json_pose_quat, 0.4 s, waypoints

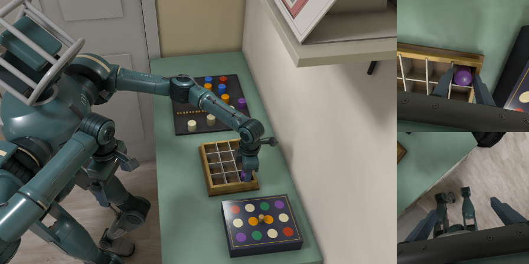R 319 -150 1093, 0 0 -100, 0 -100 0, 110. L 623 161 874, 0 0 -100, 38 -93 0, 43. Base. Camera 712 -618 1865, -22 66 -71, 95 30 -1
{"right": {"position": [0.319, -0.150, 1.093], "rotation": [0.000, -1.000, 0.000, 0.000], "gripper": 0.110}, "left": {"position": [0.623, 0.161, 0.874], "rotation": [0.002, -0.981, -0.193, 0.000], "gripper": 0.043}, "base": [0.000, 0.000, 0.000]}

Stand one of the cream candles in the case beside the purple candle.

{"left": {"position": [0.619, 0.164, 0.896]}}
